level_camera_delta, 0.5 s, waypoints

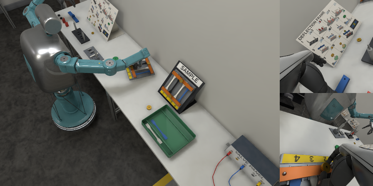R -69 1250 1087, -1 100 1, -90 -1 43, 12, tips 17 27 107, 17 65 108, 6 44 74. L -678 1110 1720, 0 100 0, -96 0 -28, 96, tips 15 12 123, 21 -106 124, 4 -106 125. Base. Camera 1281, 0 83 56, 100 0 0

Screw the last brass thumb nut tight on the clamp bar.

R502500498498604500488t501506498i502492497m500500494 L500500499500501500500 B500499500
